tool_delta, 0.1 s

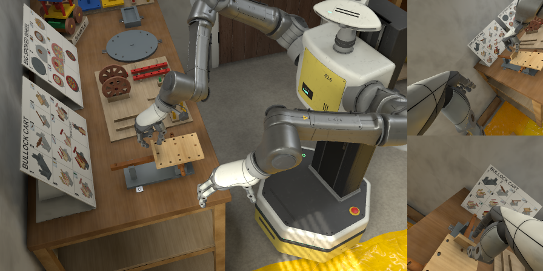R -199 1024 895, 3 100 1, -97 3 -24, 12, tips 15 31 134, 16 71 135, 7 46 79, -11 43 71. L 33 881 590, 0 100 0, 100 0 -5, 104, tips 9 10 133, 25 -112 135, 7 -113 135, -11 -113 131. Base. Camera 1174, -3 74 67, 100 3 0

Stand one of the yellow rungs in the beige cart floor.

R486493468499499496499t500500501i500499500m500501501r500500500 L500500500500500500500 B500500500
